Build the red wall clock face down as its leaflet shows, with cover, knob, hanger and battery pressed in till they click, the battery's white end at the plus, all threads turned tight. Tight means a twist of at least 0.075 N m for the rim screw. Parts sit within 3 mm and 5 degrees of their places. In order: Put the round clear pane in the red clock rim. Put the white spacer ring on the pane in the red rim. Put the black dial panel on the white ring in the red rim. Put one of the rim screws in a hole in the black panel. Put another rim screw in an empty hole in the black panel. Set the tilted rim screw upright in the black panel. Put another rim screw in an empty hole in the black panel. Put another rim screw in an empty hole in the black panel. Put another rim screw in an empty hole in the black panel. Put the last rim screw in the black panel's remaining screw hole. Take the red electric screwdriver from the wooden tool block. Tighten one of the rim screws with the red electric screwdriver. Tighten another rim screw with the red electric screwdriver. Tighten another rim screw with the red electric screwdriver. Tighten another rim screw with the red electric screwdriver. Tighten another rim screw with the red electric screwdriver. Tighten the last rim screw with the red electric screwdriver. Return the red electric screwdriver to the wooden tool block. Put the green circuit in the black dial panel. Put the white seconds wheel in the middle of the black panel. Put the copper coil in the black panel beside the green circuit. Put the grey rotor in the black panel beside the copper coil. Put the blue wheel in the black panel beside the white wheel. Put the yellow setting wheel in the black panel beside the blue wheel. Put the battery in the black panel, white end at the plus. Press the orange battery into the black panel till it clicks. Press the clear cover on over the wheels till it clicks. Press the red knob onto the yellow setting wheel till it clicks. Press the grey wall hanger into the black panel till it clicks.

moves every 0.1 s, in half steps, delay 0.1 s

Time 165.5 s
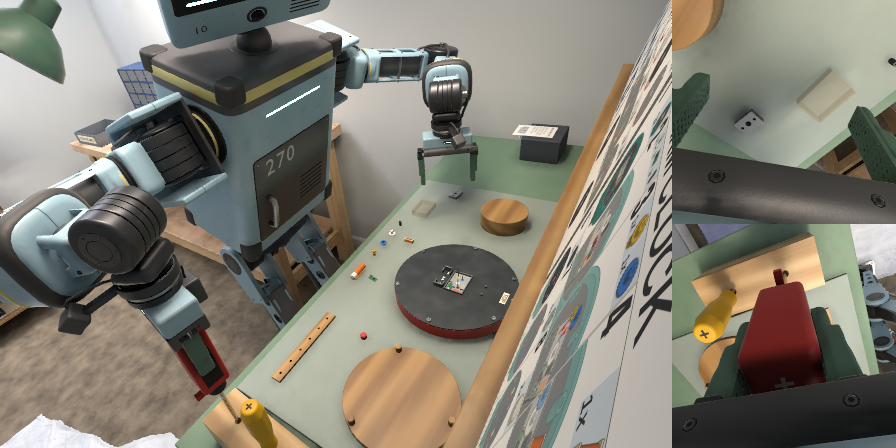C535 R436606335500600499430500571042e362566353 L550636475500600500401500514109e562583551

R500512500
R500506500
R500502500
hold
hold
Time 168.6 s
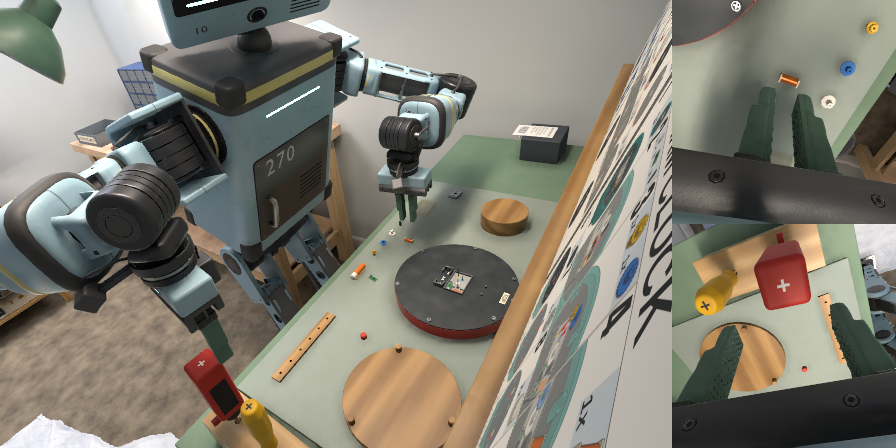C535 R442601339500600499430501571070e368564349 L518643447500600500414500550015e562596509

R534572519 L419520430500528500500
R520592513502500499500 L423528433498528501500
R515600513e512506492 L430534439498526501500
R524596517e523502489 L446540453500520500500
R535582521 L464540468498516501500
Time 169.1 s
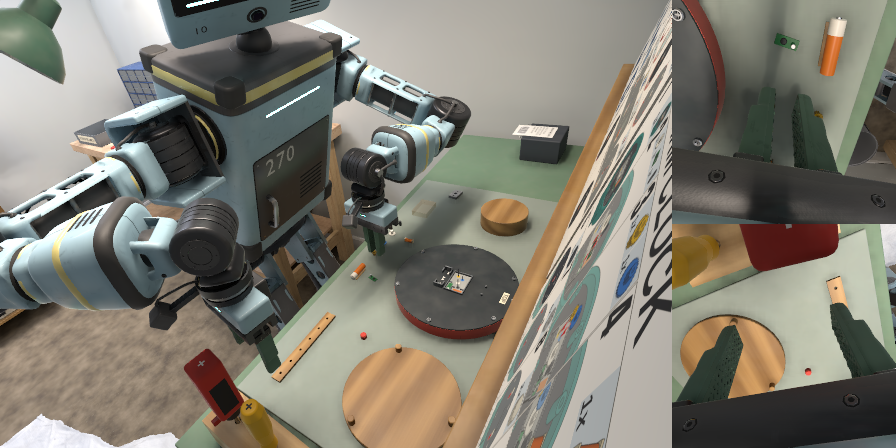C535 R452620344499600500430500571070e375565345 L497650429500600501430500571015e550601484

R532562520 L483530484
R523538515 L495516494
R512518507 L500506500499500498500
hold
L500500500500500500500
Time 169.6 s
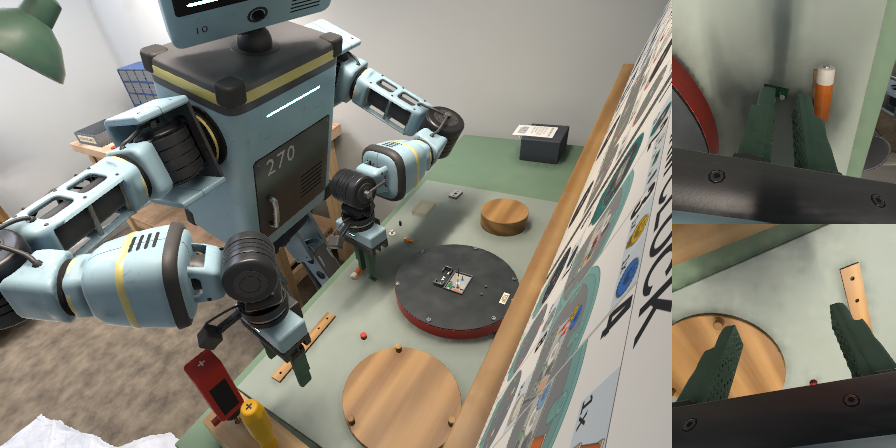C535 R459635349500600500430500571070e384565341 L493657424500600500435500576015e546604479

hold
hold
L500504500
L500510500
L500518500
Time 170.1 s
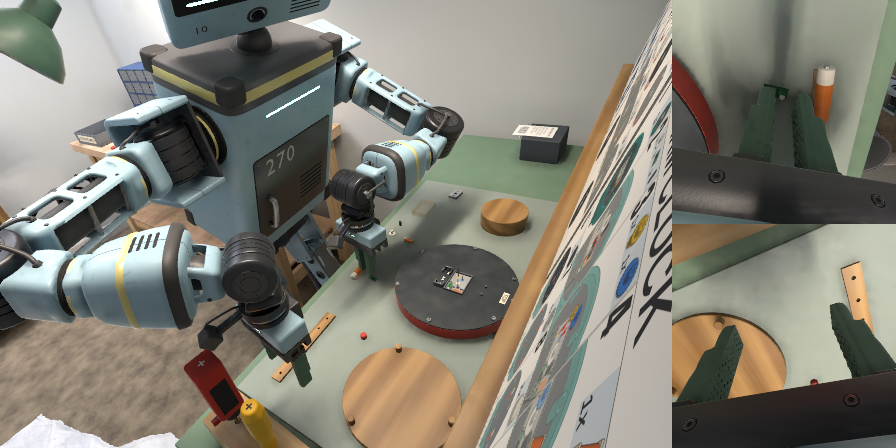C535 R459635349500600500430500571070e384565341 L493657424500600500435500576015e546604479

L502522499
L502520499
L500514500
L500508500
hold
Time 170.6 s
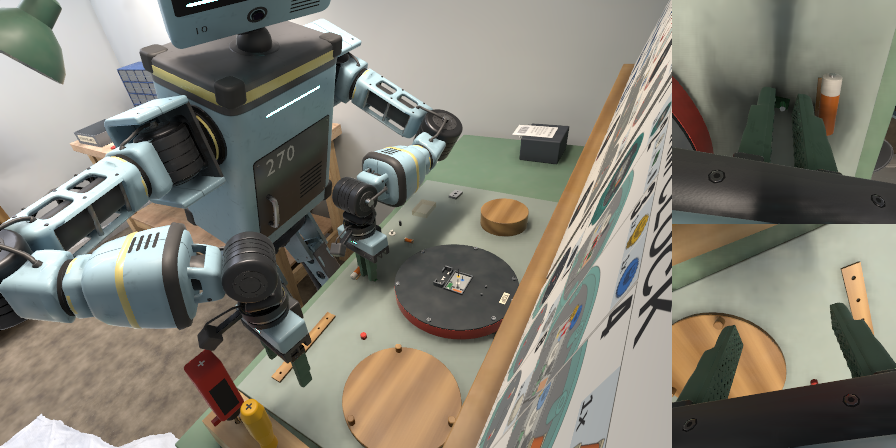C535 R459635349500600500430500571070e384565341 L493662424500600500435500576015e545606480

hold
L500500500500500500485
hold
hold
hold
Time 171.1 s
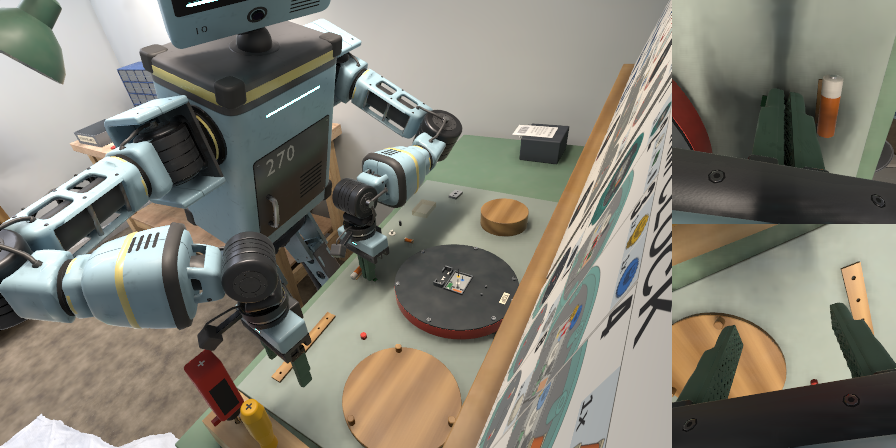C535 R459635349500600500430500571070e384565341 L493662424500600500435500576003e545606480

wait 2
L500496500
L500488500
L502474499500498500500
L505462497501492502500
L514452493501480502500
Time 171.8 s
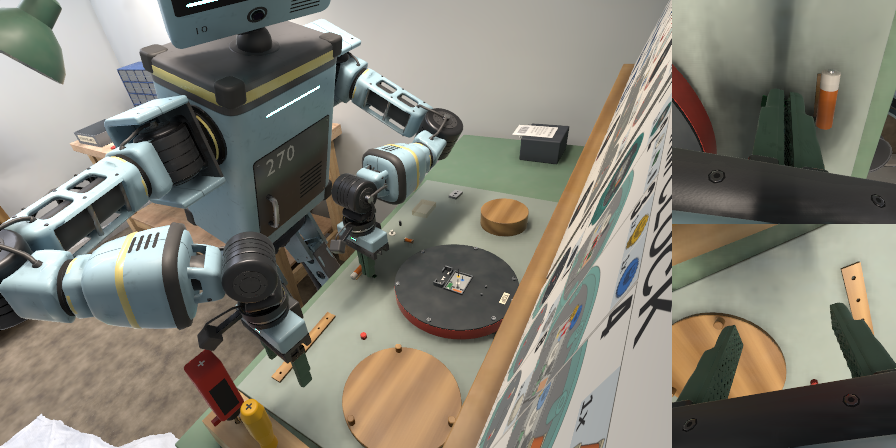C535 R459635349500600500430500571070e384565341 L493658424500600500434500575003e545605480

L523450489500464500500e512478497
L533456482500448500500
L542462477500438500500
L549472474500432500500
L552482470500430500500
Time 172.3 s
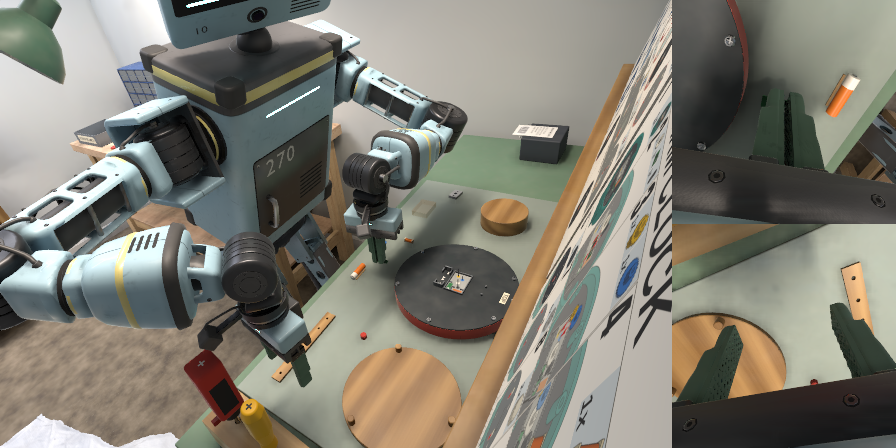C535 R459635349500600500430500571070e384565341 L501646419500600500408500540003e548601480

L554492469500430500500
L556498468500430500500
L558500467500430500500
L558500467500430500500
L558502469499430498500
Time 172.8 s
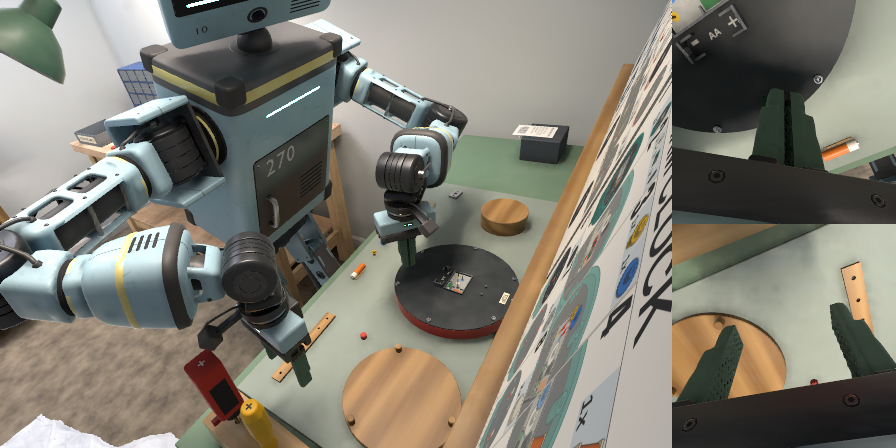C535 R459635349500600500430500571070e384565341 L517645411499600500403499475003e548602480

L558504469499430498500e497496495
L555508471498436501500e496496493
L547514473498442501500e494500492
L535520481499456498500
L522522487499472498500
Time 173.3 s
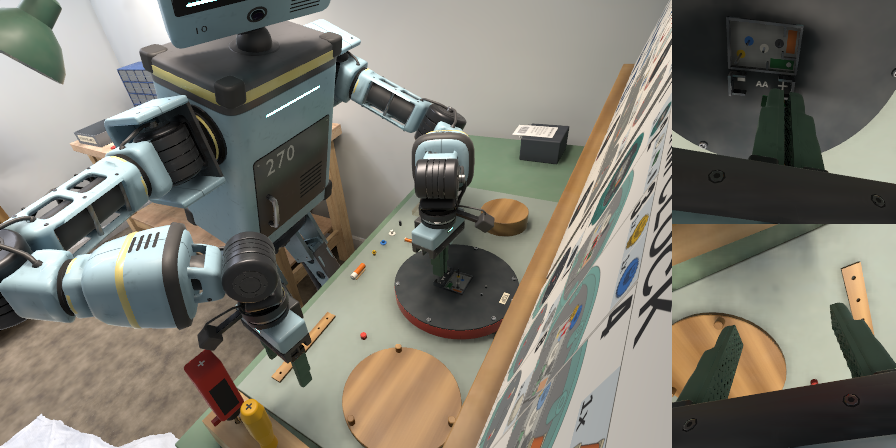C535 R459635349500600500430500571070e384565341 L531647404499600500434500425003e547602478

L511518495
L504514498500496500500
hold
hold
hold
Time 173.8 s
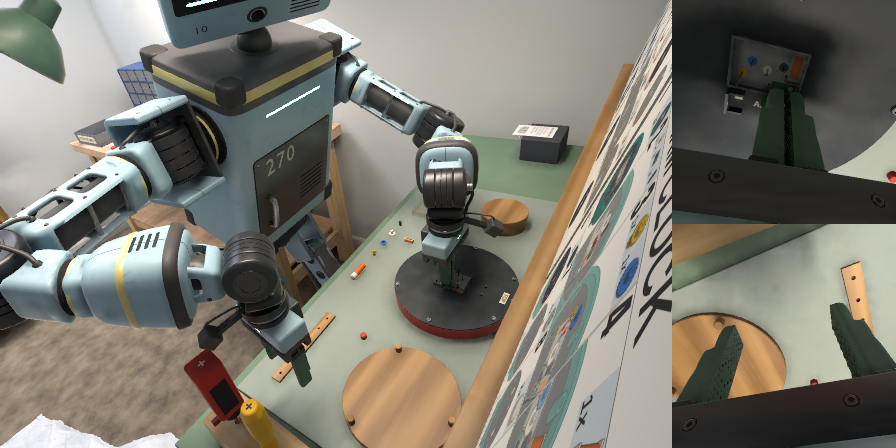C535 R459635349500600500430500571070e384565341 L533651402500600500441500419003e545603478

L500502496500502500500
L503504492
L505504491500502500500
L505504491
L504506494500502500500
L503506496
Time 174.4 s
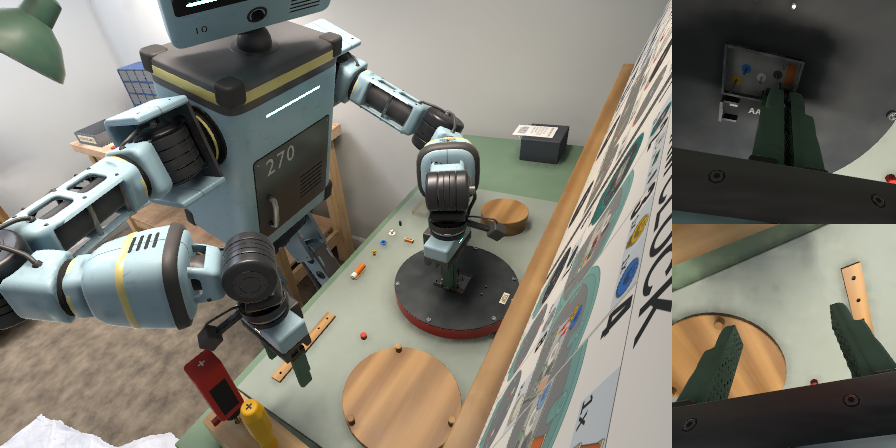C535 R459635349500600500430500571070e384565341 L534652401500600500440500420003e545603476

L500506500
hold
L498502501
L497502499
L497504499
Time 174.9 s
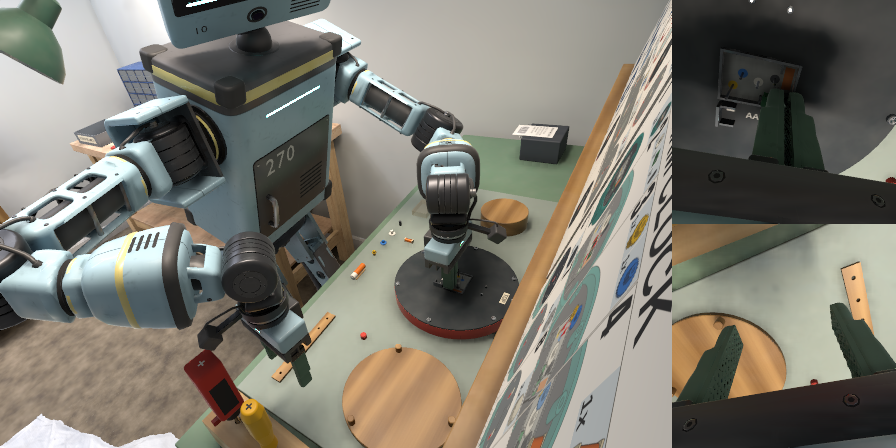C535 R459635349500600500430500571070e384565341 L534653400500600500440500420003e544603476

L500504500
hold
L501506502
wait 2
L501504502
L500502500
L500496500
L498492501
L496488502
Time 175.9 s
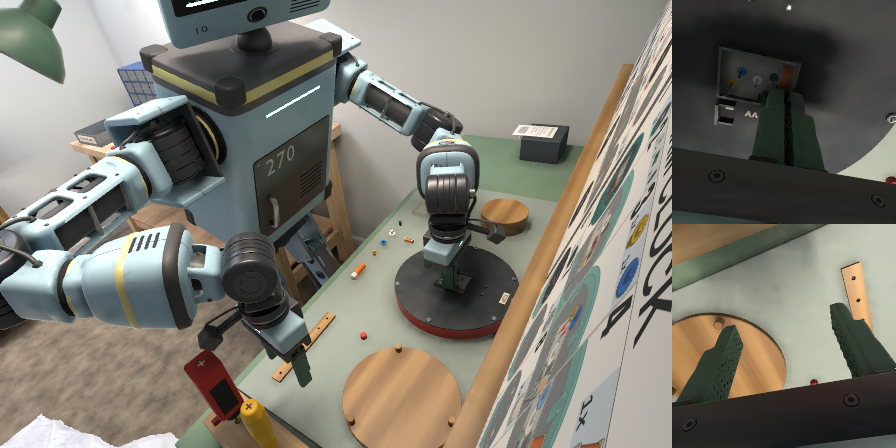C535 R459635349500600500430500571070e384565341 L534653400500600500440500420003e544603476

L495490503
L495492503
hold
L498498501
hold
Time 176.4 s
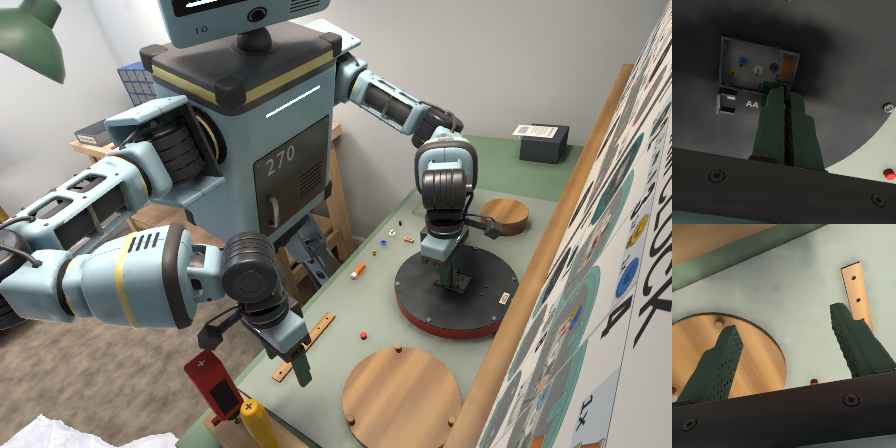C535 R459635349500600500430500571070e384565341 L532650401500600500440500420003e544602476

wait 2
L504504498
L507508496500498500500
L508508498
L506508499500498500500
L506508499
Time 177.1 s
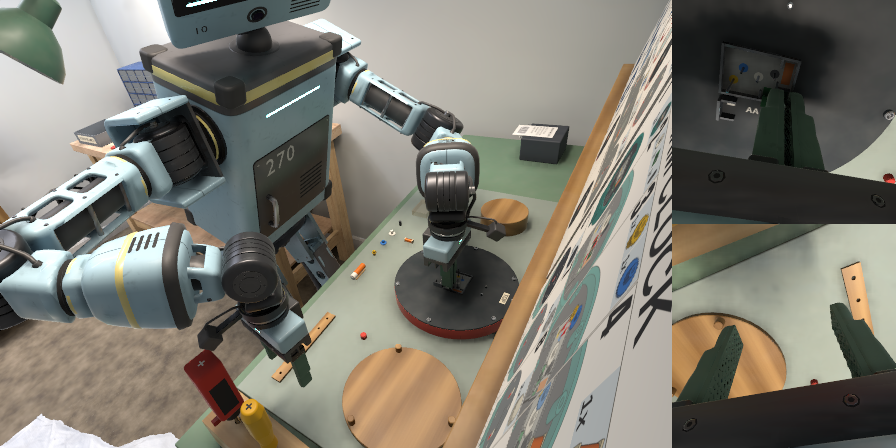C535 R459635348500600500430500571070e384565341 L534652400500600500440500420003e544603476

L504506498
L499504498
hold
L497502499
L497502499
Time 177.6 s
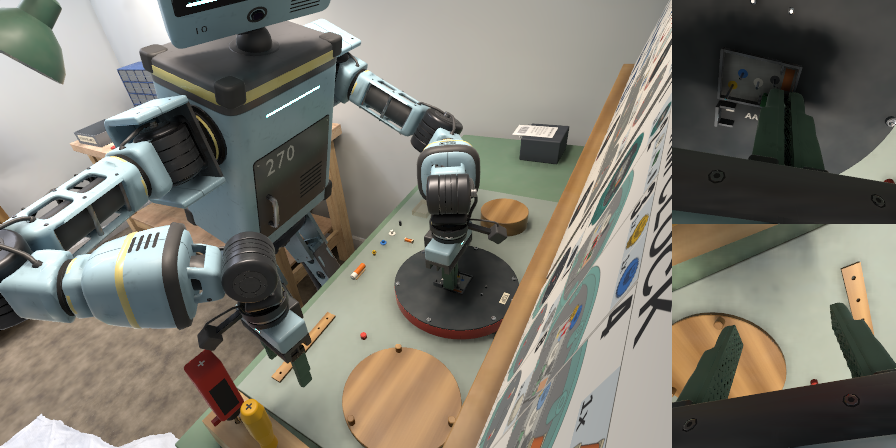C535 R459635349500600500430500571070e384565341 L534653400500600500441500419003e544603476

L498504501
hold
L500506500
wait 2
L500504500
L500502500
L498498501
L498492501
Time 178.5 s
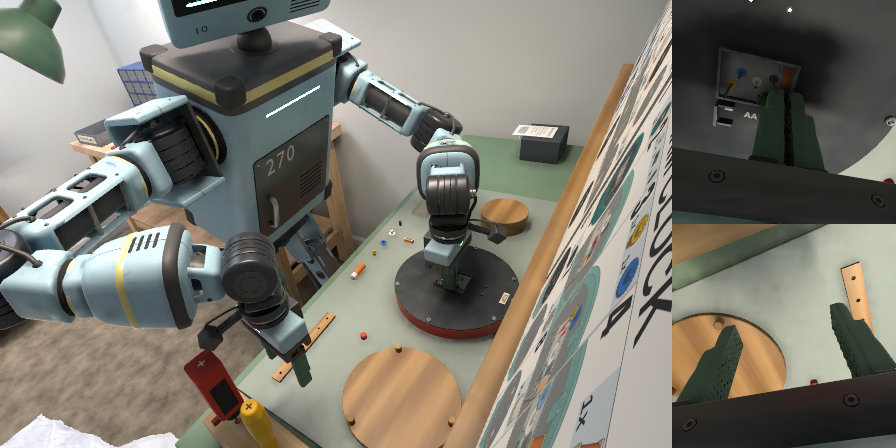C535 R459635349500600500430500571070e384565341 L534653400500600500441500420003e544603476

L496488502
L496488502
L496492502
L496496502
hold
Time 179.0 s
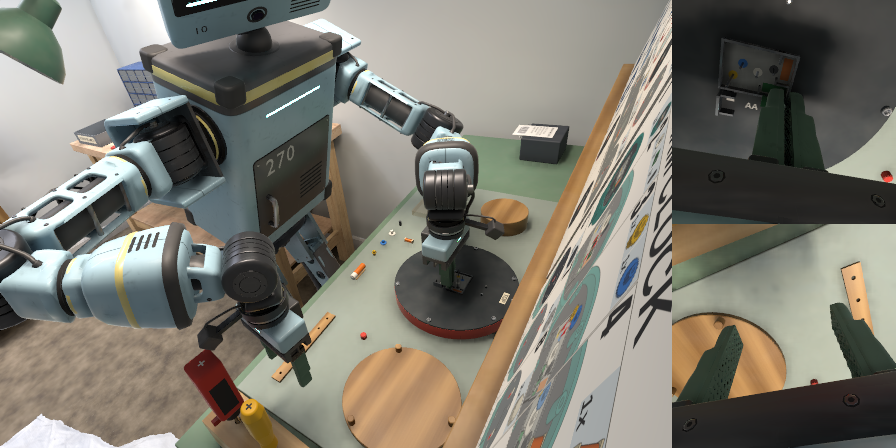C535 R459635349500600500430500571070e384565341 L533651400500600500441500419003e544603476

hold
L500500500
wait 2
L504504498500498500500
L506506499
L506508499
L506508499
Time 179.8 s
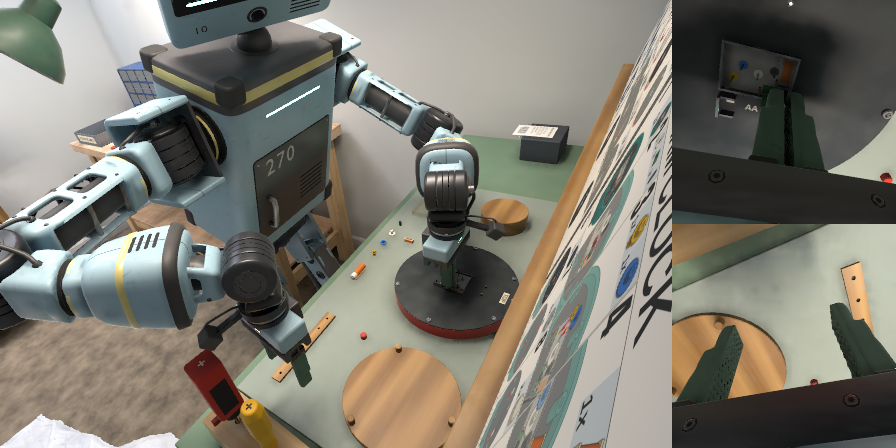C535 R459635349500600500430500571070e384565341 L533651400500600500441500419003e544603476

L504508500
L502506499
hold
L499504498
L497502499
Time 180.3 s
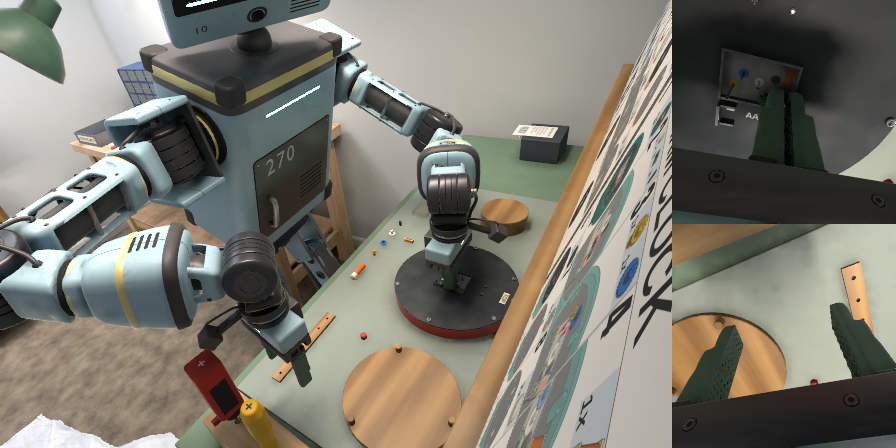C535 R459635349500600500430500571070e384565341 L534653400500600500441500419003e544603476

L496502500
hold
L497502499
L498504501
hold
hold
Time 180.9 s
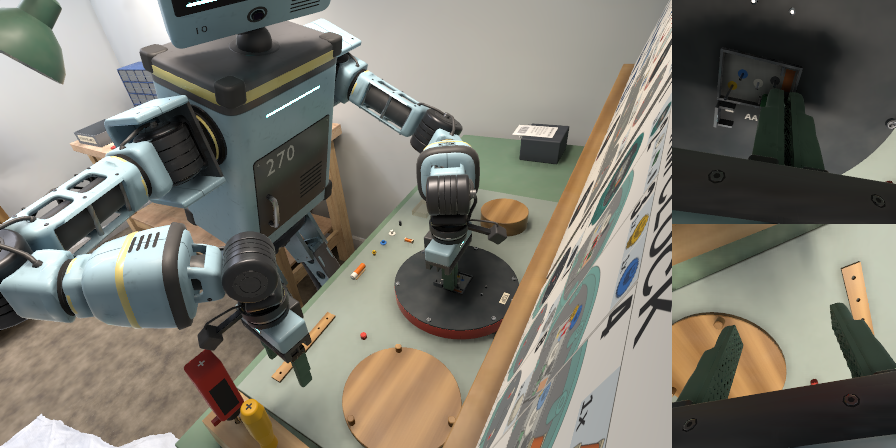C535 R459635349500600500430500571070e384565341 L534654400500600500441500419003e544604476

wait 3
L498502501
hold
L500502500
L500502500500500500510
L500500500500500500506
hold
L500500500
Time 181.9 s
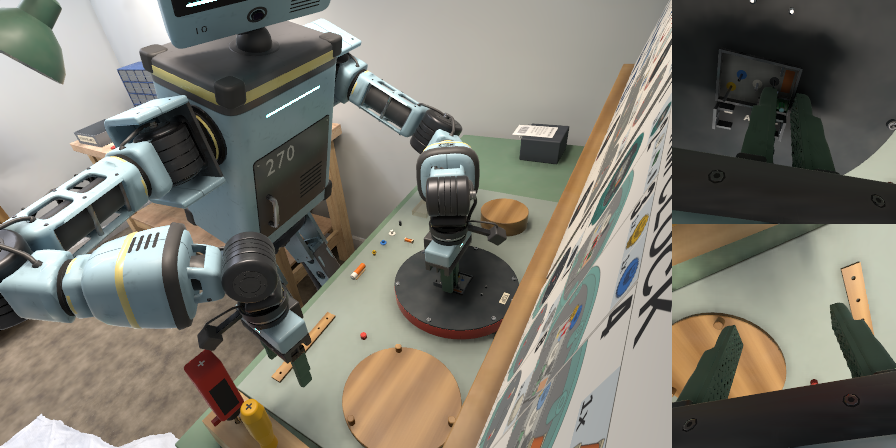C535 R459635349500600500430500571070e384565341 L534654400500600500441500419012e544604476

hold
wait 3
L500496500
L500490500
L500482500
L498476505498502501500
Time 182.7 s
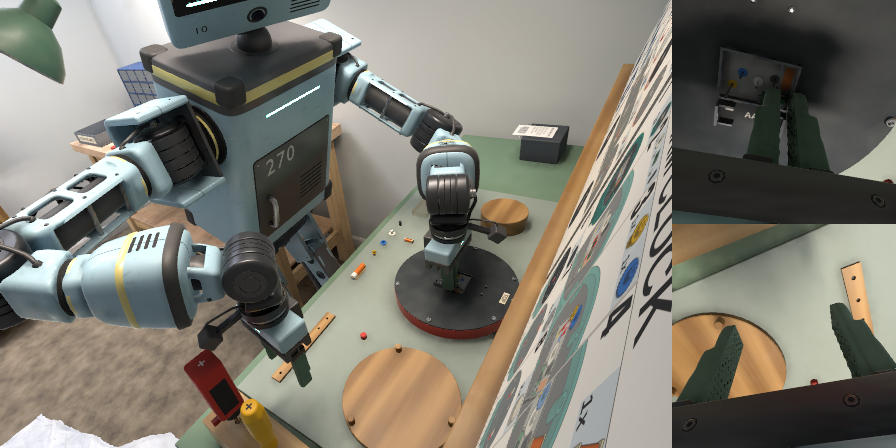C535 R459635349500600500430500571070e384565341 L534653400500600500441500419008e544603476

L494472519500510500500
L487476537500520500500
L477484562500532500500e532502547
L468492585500542500509
L464496595500550500500
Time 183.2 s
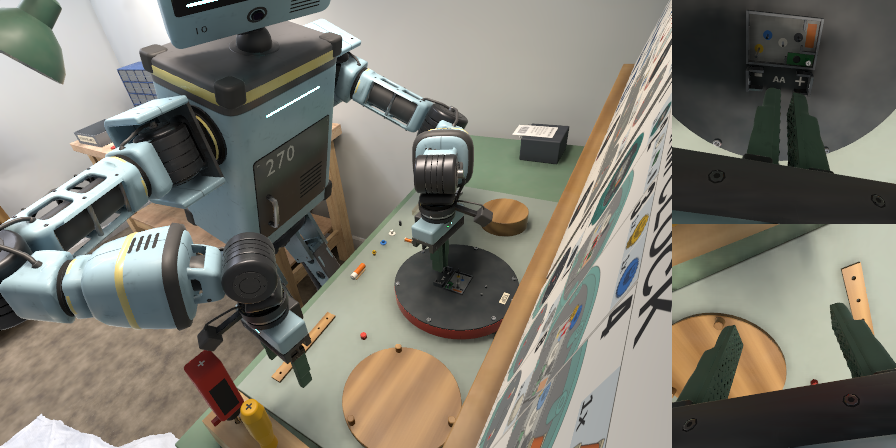C535 R459635348500600500430500571070e384565341 L530647410500600499428500431008e548603482

L462500599502554499500e538488568
L462502599503554501500e537478567
L462502599503554501500e528488566
L461506602503554501500e522500567
L461506602501554502500
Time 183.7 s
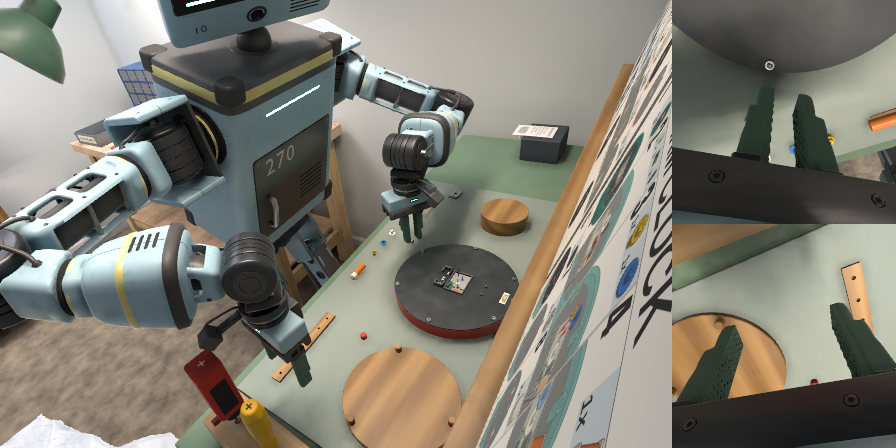C535 R459635349500600500430500571070e384565341 L519647439500600499402500479017e559601505

L462516596501552502500
L466526586502550499500
L473538569502542499500
L482540549500530500500
L489532528501518502500
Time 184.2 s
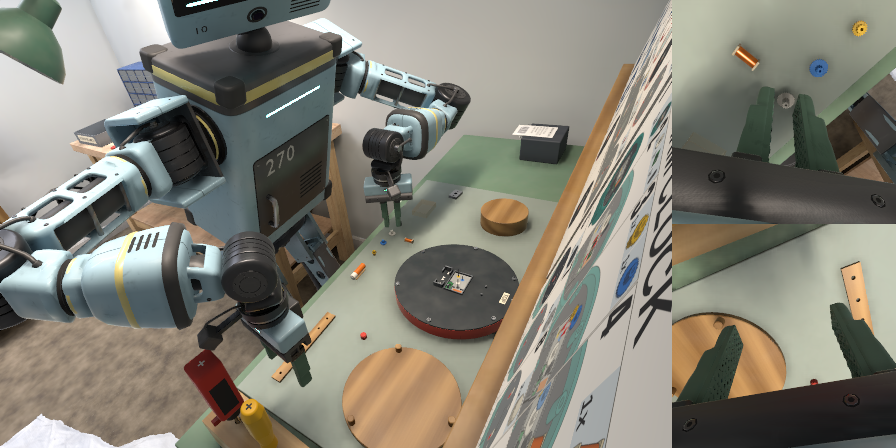C535 R459635349500600500430500571070e384565341 L511653459500600499402500517017e560603517

L495520512
hold
L500502500500500500500
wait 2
L500504500
L502510499
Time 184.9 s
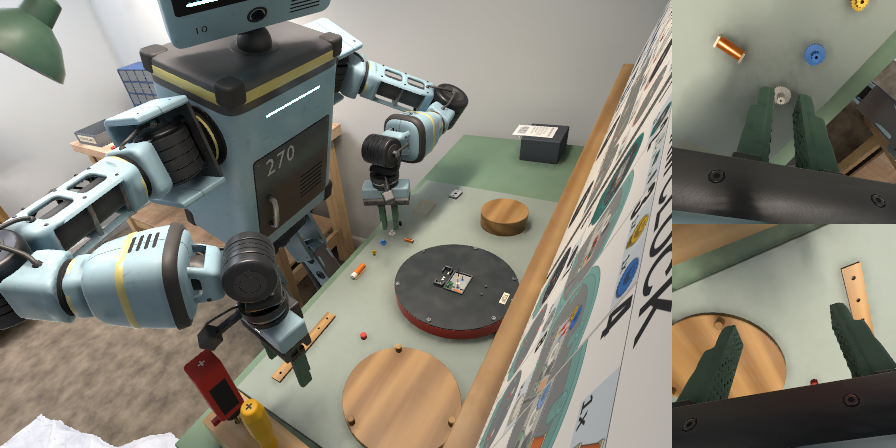C535 R459635349500600500430500571070e384565341 L510656462499600500403499523017e559605521

L503516501
L501518502502502499500
L500516500
L500510500
L500506500
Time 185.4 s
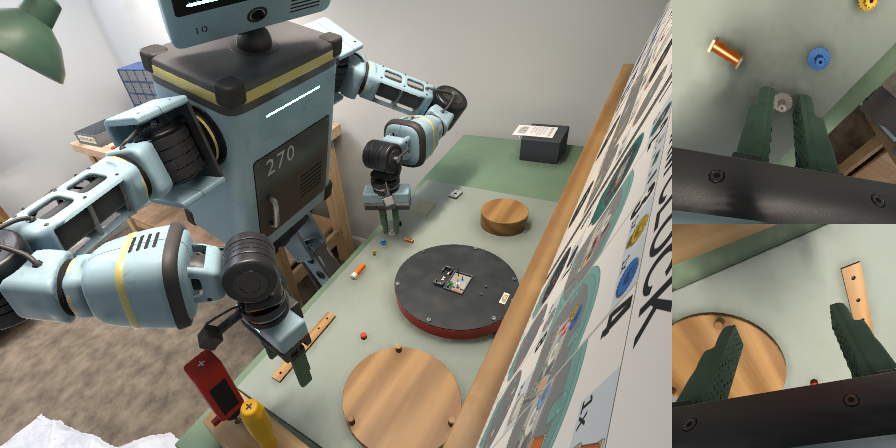C535 R459635349500600500430500571070e384565341 L510660462500600501403500524017e558606521

hold
hold
L500500500499500498496
hold
L500500500500500500497
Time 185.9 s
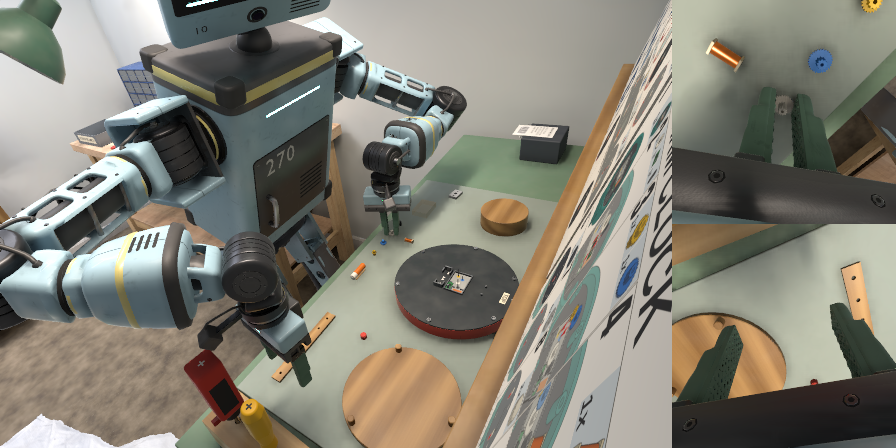C535 R459635349500600500430500571070e384565341 L510661462500600500403500524013e558606521

hold
L502500499500500500497
hold
L500500500500500500497
hold
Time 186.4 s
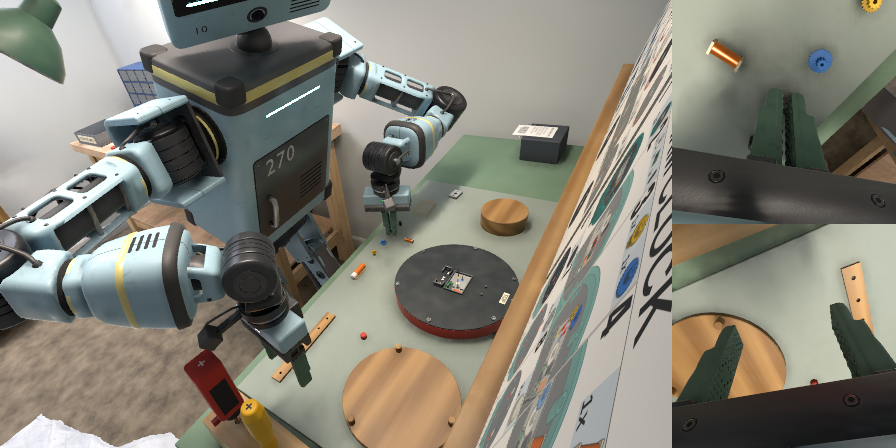C535 R459635349500600500430500571070e384565341 L510661462500600500403500524005e558606521

hold
L500500500500500500506
hold
hold
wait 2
L500496500
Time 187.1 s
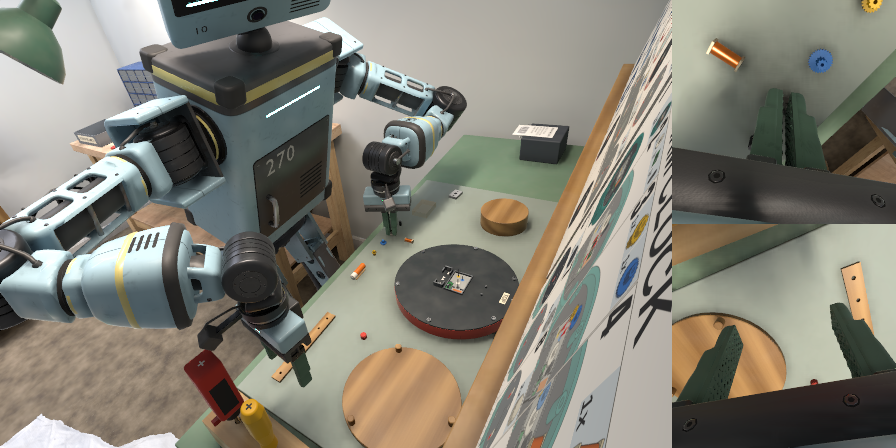C535 R459635349500600500430500571070e384565341 L510661462500600500403500524005e558606521

L500490500
L500478500
L503466496
L508452485
L514444469e514468469
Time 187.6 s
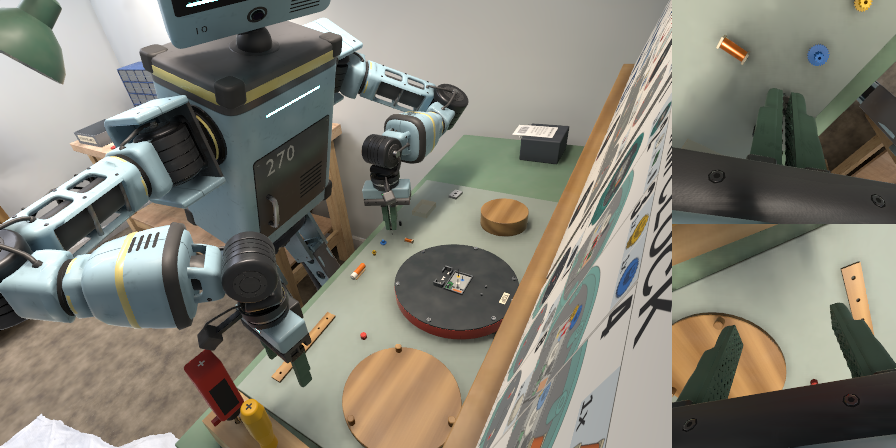C535 R459635349500600500430500571070e384565341 L511655461500600500403500524005e559605520

L524448448e512464456
L532456429e508470447
L539472416e501478444
L544486407
L546494404
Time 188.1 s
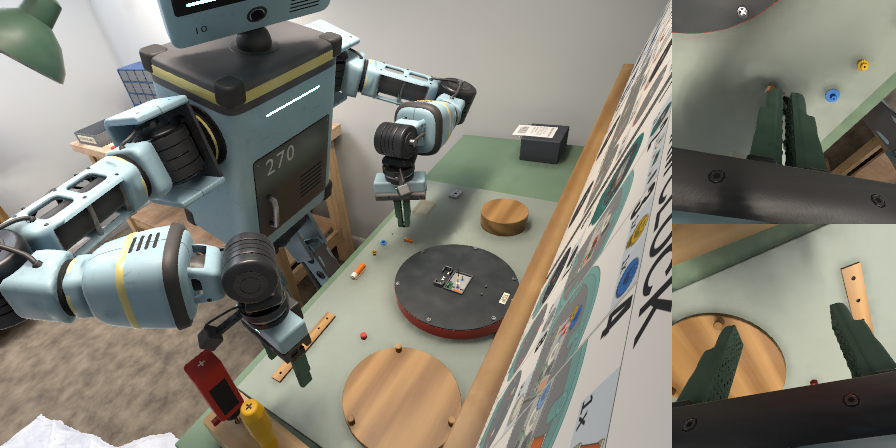C535 R459635349500600500430500571070e384565341 L519644444500600501403500524005e561597508

L546498404
L546500402
L546500402
L545504405
L545508409
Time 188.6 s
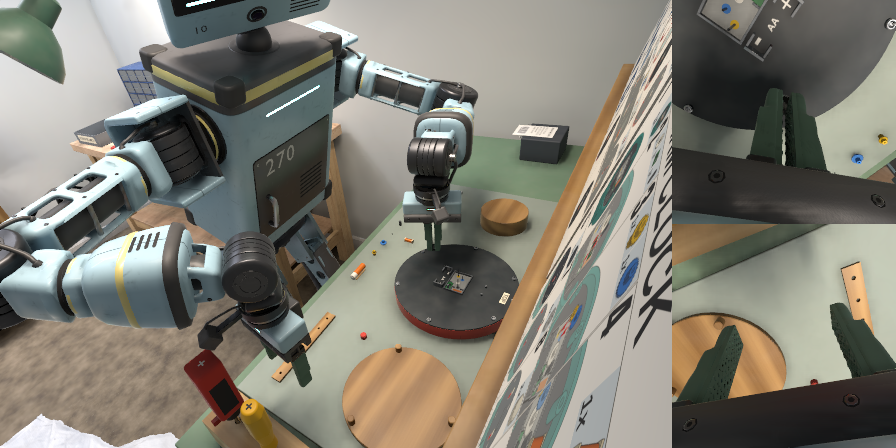C535 R459635349500600500430500571070e384565341 L531644418500600501403499524005e557593491

L536516427
L526520447
L515520471
L508514489
L504508498
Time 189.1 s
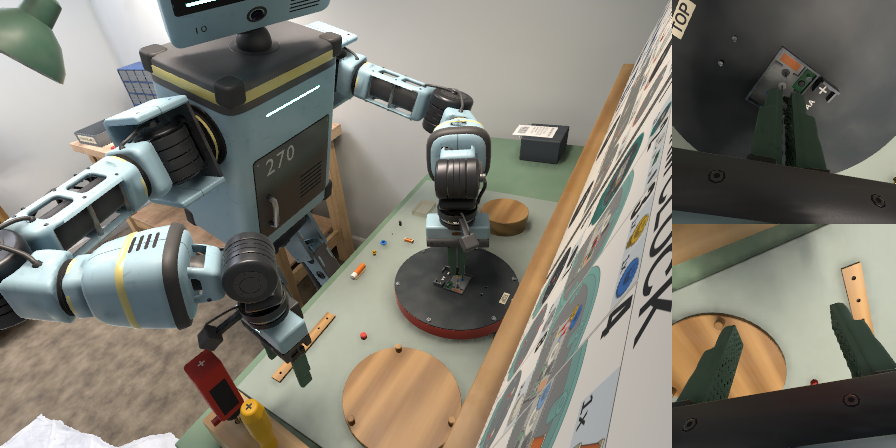C535 R459635348500600500430500571070e384565341 L539648403500600501403500524005e551592478

hold
hold
hold
L497504499
L496508497
L496510497
